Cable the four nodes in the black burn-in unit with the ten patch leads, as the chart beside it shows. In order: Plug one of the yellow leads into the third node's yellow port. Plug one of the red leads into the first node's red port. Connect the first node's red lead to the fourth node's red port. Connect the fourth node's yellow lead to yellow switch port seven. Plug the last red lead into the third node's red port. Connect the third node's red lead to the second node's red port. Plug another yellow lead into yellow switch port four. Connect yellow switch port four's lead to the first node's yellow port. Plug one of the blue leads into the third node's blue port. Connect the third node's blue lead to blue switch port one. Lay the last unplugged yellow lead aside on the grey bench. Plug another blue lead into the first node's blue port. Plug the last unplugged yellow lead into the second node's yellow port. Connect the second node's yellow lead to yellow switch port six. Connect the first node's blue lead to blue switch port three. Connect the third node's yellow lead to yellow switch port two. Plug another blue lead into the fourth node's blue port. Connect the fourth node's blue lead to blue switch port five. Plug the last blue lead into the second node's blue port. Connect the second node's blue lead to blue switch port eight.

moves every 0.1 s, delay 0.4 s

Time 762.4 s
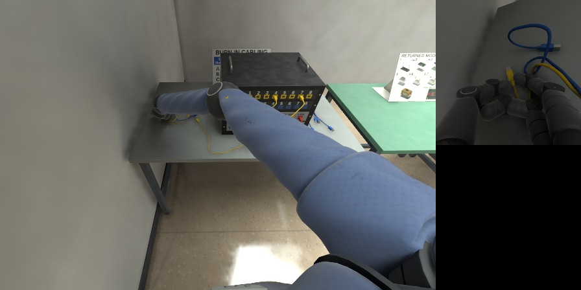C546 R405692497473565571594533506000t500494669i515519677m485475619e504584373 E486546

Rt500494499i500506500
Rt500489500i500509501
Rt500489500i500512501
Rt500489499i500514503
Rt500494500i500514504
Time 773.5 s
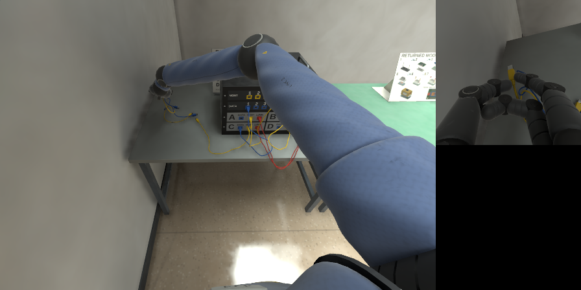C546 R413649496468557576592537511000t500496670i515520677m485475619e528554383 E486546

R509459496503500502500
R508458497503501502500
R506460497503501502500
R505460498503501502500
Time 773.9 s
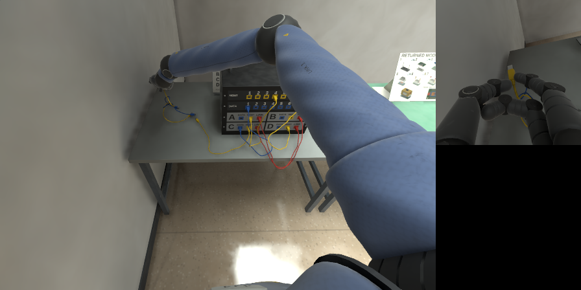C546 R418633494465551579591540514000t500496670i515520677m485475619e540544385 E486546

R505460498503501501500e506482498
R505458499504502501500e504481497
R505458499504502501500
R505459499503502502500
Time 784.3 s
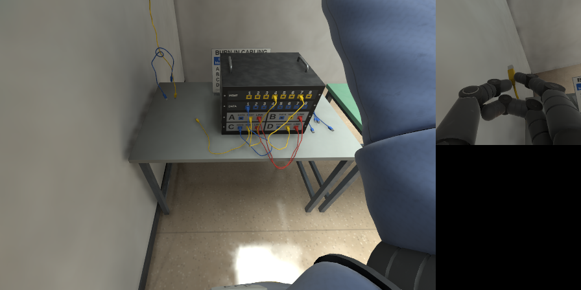C546 R423521502467527590586547518000t500496670i515520677m485475619e550493372 E486546

R481528504499500500500
R484529501498500500500
R487532497498500499500
R495531492499500499500
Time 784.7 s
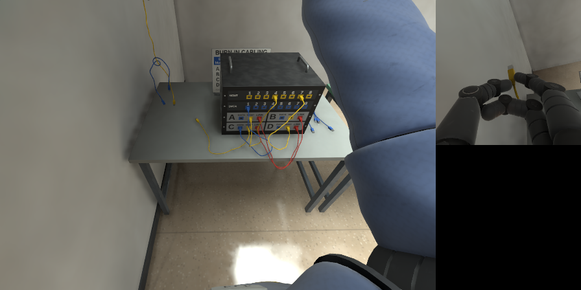C546 R414534505466530589587547517000t500496670i515520677m485475619e542499374 E486546

R500531487499500499500
R507529483499500499500
R509529481498500499500
R511528481498500499500
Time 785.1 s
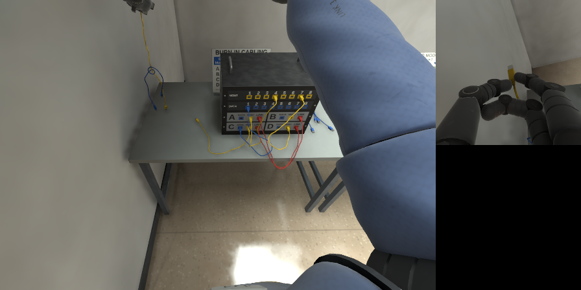C546 R409546506467532589587547516000t500496670i515520677m485475619e535506376 E486546

R510528481498500499500
R510528481498501499500
R510527481498501499500
R510527480498500498500
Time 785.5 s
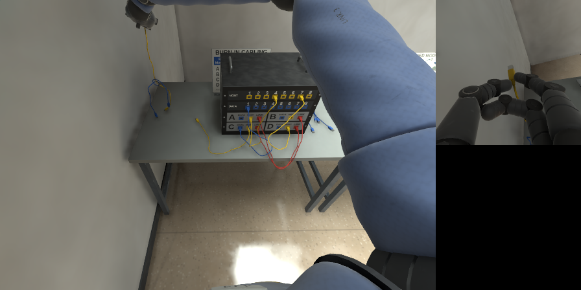C546 R412561499467534588587546515000t500496670i515520677m485475619e540510378 E486546

R511527481498500499500
R511527481498501499500
R511528481498501499500e507510503
R510527481498500499500
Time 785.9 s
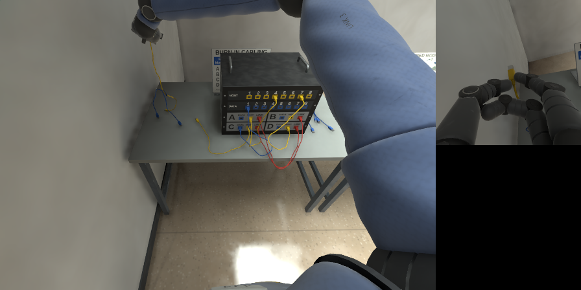C546 R417573491468537587588545513000t500496670i515520677m485475619e546514379 E486546

R511527480498500499500
R511527480498501499500
R511528481498501499500
R510528482497500498500
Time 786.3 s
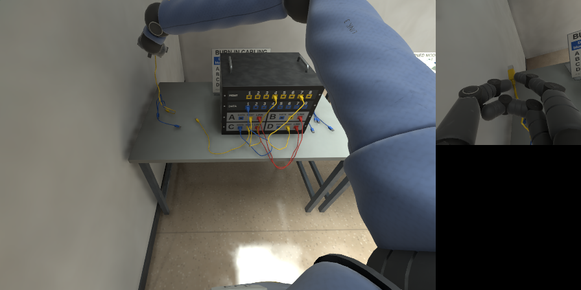C546 R422586484469539587589545511000t500496670i515520677m485475619e551517381 E486546

R510529483497501498500
R509529487497501499500
R509531491497501499500
R509532496497501498500
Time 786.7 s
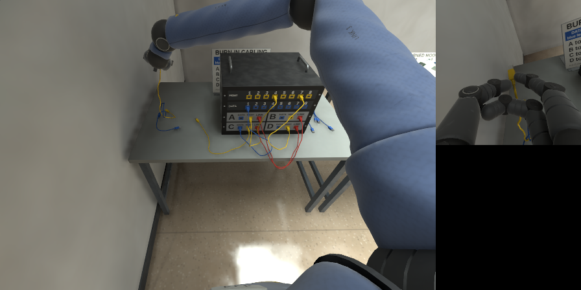C546 R427598476470542586589544510000t500496670i515520677m485475619e556521382 E486546

R509533499497502498500
R507533503496502498500e496516502
R506532505496502498500e494516502
R505528505496501499500e495516503
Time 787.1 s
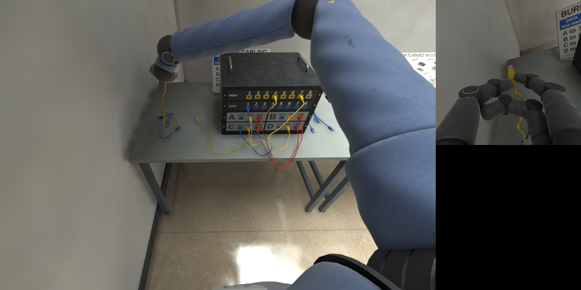C546 R431612471472546584590543507000t500496670i515520677m485475619e559526383 E486546

R504523503497501499500
R503510502
hold
hold
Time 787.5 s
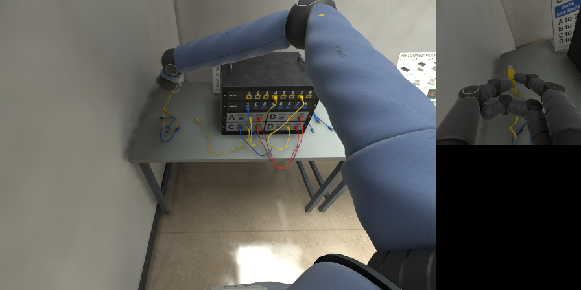C546 R435627473475552582591540502000t500496670i515520677m485475619e557533384 E486546

R499499498
hold
R499499499
hold
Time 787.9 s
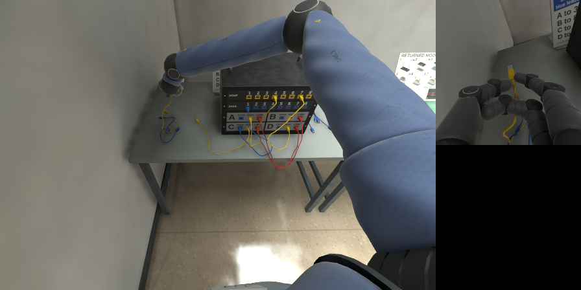C546 R436632474476553581592540501000t500496670i515520677m485475619e557536384 E486546

R499499499
hold
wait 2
R494504492499496500500
R489510486499491499500
